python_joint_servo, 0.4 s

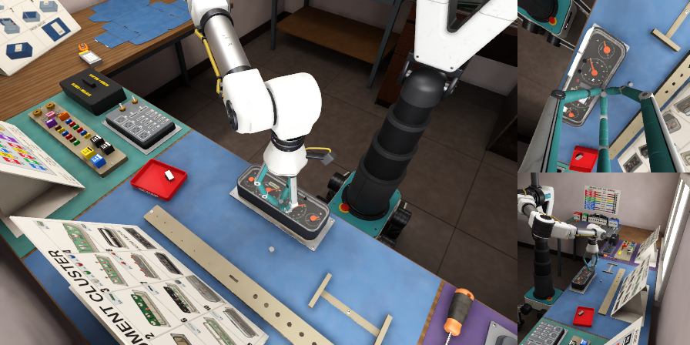R joints 84 42 -99 99 -99 77 -122, 488 -129 100, 1 0 -100, 100 1 1, 9, tips 0 -12 199, 10 6 199, -8 4 199. Torso joints 396. Base. Camera 811 62 684, -49 -38 -79, -62 78 0
arm.servo_j([1.459, 0.733, -1.732, 1.726, -1.722, 1.340, -2.135])
arm.gripper.move(0.009)
arm.move_thumb(0.000, -0.012, 0.199)
arm.move_index(0.010, 0.006, 0.199)
arm.move_middle(-0.008, 0.004, 0.199)
torso.move(0.396)
base.move(0.000, 0.000, 0.000)

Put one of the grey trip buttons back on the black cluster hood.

arm.servo_j([1.450, 0.769, -1.771, 1.912, -1.775, 1.331, -1.975])
arm.gripper.move(0.000)
arm.move_thumb(0.000, -0.007, 0.198)
arm.move_index(0.003, 0.002, 0.196)
arm.move_middle(-0.001, 0.001, 0.197)
torso.move(0.395)
